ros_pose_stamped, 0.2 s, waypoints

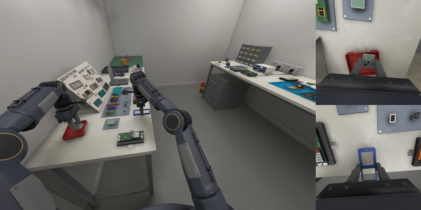R 608 -4 58, 0 0 -100, 100 -2 0, 47. L 541 360 60, -1 0 -100, -100 2 1, 35. Base. Camera 60 -14 497, 80 -14 -59, -17 -98 0
right_pose: {position: {x: 0.6079, y: -0.0036, z: 0.0579}, orientation: {x: 0.716, y: 0.698, z: 0.000, w: 0.000}}
right_gripper: {position: 0.0468}
left_pose: {position: {x: 0.5413, y: 0.3596, z: 0.0599}, orientation: {x: 0.700, y: -0.714, z: 0.000, w: 0.004}}
left_gripper: {position: 0.0350}
base: {forward: 0.0000, left: 0.0000, turn_left: 0.000}

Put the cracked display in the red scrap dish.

right_pose: {position: {x: 0.6081, y: -0.0034, z: 0.0578}, orientation: {x: 0.716, y: 0.698, z: 0.000, w: 0.000}}
right_gripper: {position: 0.0368}
left_pose: {position: {x: 0.5511, y: 0.3850, z: 0.0551}, orientation: {x: 0.700, y: -0.714, z: -0.001, w: 0.001}}
left_gripper: {position: 0.0292}
base: {forward: 0.0001, left: 0.0001, turn_left: 0.000}
